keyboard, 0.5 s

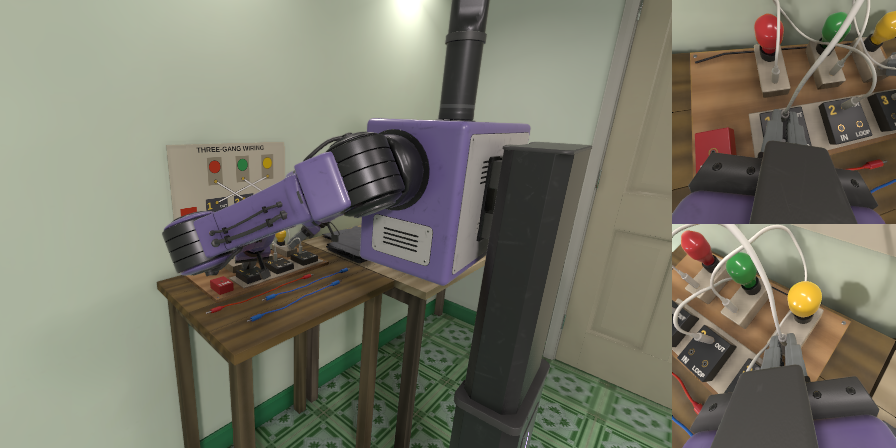R -141 439 1212, -71 70 4, 7 1 100, 10. L -255 438 1009, -29 70 65, 91 0 41, 10. Base. Camera 498, 1 29 96, 100 -3 0

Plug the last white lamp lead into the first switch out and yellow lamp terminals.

R> a1 f13 l1 x10 L> a1 f12 w1 k1 x10
